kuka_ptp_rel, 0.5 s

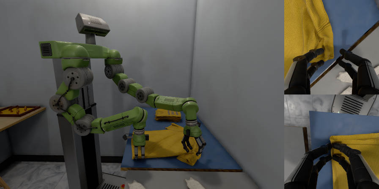R joints -11 -38 65 81 126 140 28, 383 -138 22, 0 0 -100, -34 94 0, 0, tips 18 -4 146, 18 10 146, -18 9 147, -18 -6 147. L joints -24 54 9 31 149 101 -39, 678 -66 69, 15 -7 -99, 84 -51 17, 40, tips 18 28 146, 18 -28 147, -18 -28 147, -18 28 147. Torso joints 670. Base. Camera 601 -816 563, -27 93 -24, 96 28 -1

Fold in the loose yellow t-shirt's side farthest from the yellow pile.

R: PTP_REL {A1 -2.87, A2 2.25, A3 -0.27, A4 -1.91, A5 -0.23, A6 0.39, A7 0.25}
R: GRIP(0.4)
L: PTP_REL {A1 2.36, A2 -4.88, A3 3.94, A4 3.48, A5 -1.64, A6 3.54, A7 -1.64}
L: GRIP(40.1)
SET_base({forward 0.0, left 0.1, turn_left -2.09})
